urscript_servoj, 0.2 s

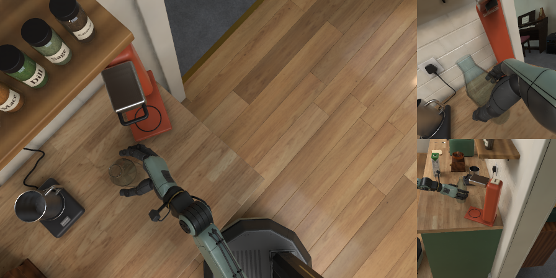R joints 62 9 94 27 -42 42, 491 -521 112, 86 -3 -50, -3 -100 0, 95, tips 20 0 149, 27 113 150, 5 115 150, -16 114 145. Torso joints 759. Camera 256 -465 1064, -1 -15 -99, -100 4 1
servoj([1.0835, 0.1599, 1.6468, 0.4696, -0.7255, 0.7350])
rq_move(46)
set_thumb([0.020, 0.000, 0.149])
set_index([0.027, 0.113, 0.150])
set_middle([0.005, 0.115, 0.150])
set_ring([-0.016, 0.114, 0.145])
set_torso([0.759])

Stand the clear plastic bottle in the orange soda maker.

rq_move(61)
set_thumb([0.020, 0.004, 0.149])
set_index([0.027, 0.112, 0.150])
set_middle([0.005, 0.112, 0.150])
set_ring([-0.016, 0.111, 0.145])
